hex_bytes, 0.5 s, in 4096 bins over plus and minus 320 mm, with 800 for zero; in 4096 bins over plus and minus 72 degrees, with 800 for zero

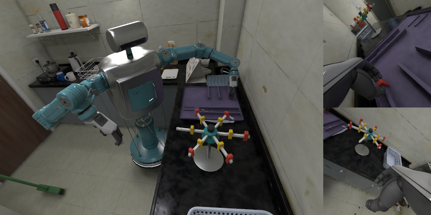R -275 454 404, -21 97 15, 86 26 -43, 52, tips 15 14 124, 21 80 125, 4 80 125. L 438 712 962, 1 100 -2, 20 2 98, 21, tips 15 -29 124, 24 -65 125, 7 -66 125. Base. Camera 766, -9 62 78, 99 14 0

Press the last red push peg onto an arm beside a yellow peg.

8008008008008008007598008008008008008008008008007FE800803800800800DEE8007DC800800811800800821801800800800
